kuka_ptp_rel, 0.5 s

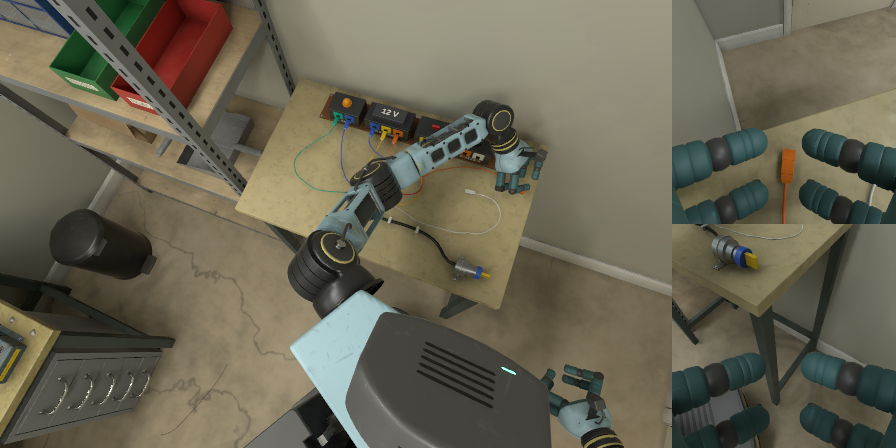R joints -57 63 22 141 94 -35 35, 316 -165 80, 35 74 -57, 91 -42 0, 18, tips 19 -17 109, 19 17 109, -19 17 109, -19 -17 109. L joints 44 26 -30 60 78 -79 18, 595 163 37, 13 -66 -74, -98 -19 0, 18, tips 19 17 109, 19 -17 109, -19 -17 109, -19 17 109. Torso joints 679. Base. Camera 73 74 983, 9 32 -94, 79 -61 -13

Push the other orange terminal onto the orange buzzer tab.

L: PTP_REL {A1 0.71, A2 -1.33, A3 -0.59, A4 -3.69, A5 0.24, A6 -0.27, A7 -3.91}
L: GRIP(17.6)
